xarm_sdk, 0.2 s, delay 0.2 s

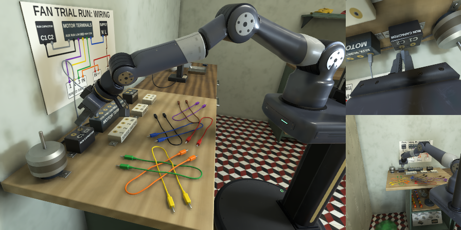R 859 84 84, 63 -13 -77, 20 98 0, 10. Base. Camera 649 649 388, -12 -89 -44, -99 10 6
arm.set_servo_cartesian([858.5, 83.9, 84.3, -180.0, 40.0, 168.3])
arm.set_gripper_position(76)
base.move(0.0, 0.0, 0.0)

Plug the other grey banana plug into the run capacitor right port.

arm.set_servo_cartesian([858.7, 84.2, 76.9, -180.0, 40.0, 168.3])
arm.set_gripper_position(41)
base.move(0.0, 0.1, 0.0)
